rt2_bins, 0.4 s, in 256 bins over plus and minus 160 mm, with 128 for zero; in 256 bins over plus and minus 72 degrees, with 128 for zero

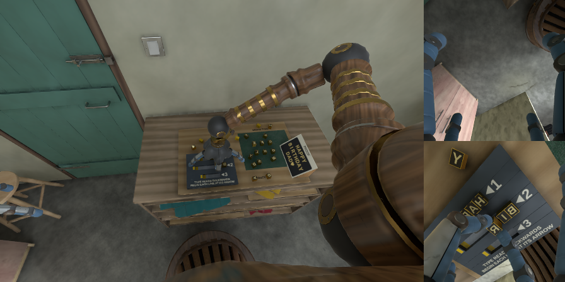R 493 -157 63, 0 0 -100, -98 18 0, 18, tips 0 -19 179, 130 0 170, 0 19 179, -129 0 170. L 365 555 300, 0 0 -100, 0 -100 0, 195, tips 0 110 179, 110 0 179, 0 -110 179, -110 0 179. Base. Head -16 55. Camera 105 -18 847, 55 -16 -82, -28 -96 0

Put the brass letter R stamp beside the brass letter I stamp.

0 127 127 126 128 128 128 251 128 128 128 128 128 128 128 128 128 128 128 128 128 128 128 128 128 128 0 128 128 128 128 128 128 128 128 128 128 128 128 128 128 128 128 128
